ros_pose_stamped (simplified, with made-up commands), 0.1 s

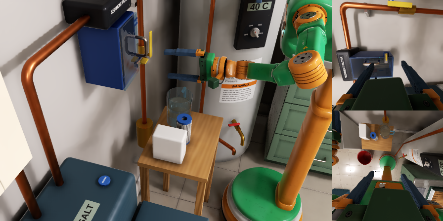R 228 19 1212, 0 0 -100, 0 -100 0, 80. L 452 296 1061, 99 0 -11, -11 -11 -99, 80. Camera 217 1123 1593, 22 -74 -64, -96 -30 1
right_pose: {position: {x: 0.2278, y: 0.0192, z: 1.2123}, orientation: {x: -1.000, y: 0.000, z: 0.000, w: 0.000}}
right_gripper: {position: 0.0800}
left_pose: {position: {x: 0.4519, y: 0.2958, z: 1.0614}, orientation: {x: -0.554, y: 0.497, z: -0.497, w: 0.445}}
left_gripper: {position: 0.0800}

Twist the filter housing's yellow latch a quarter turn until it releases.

right_pose: {position: {x: 0.2276, y: 0.0191, z: 1.2122}, orientation: {x: -1.000, y: 0.000, z: 0.000, w: 0.001}}
left_pose: {position: {x: 0.4607, y: 0.2906, z: 1.0526}, orientation: {x: -0.508, y: 0.502, z: -0.500, w: 0.490}}
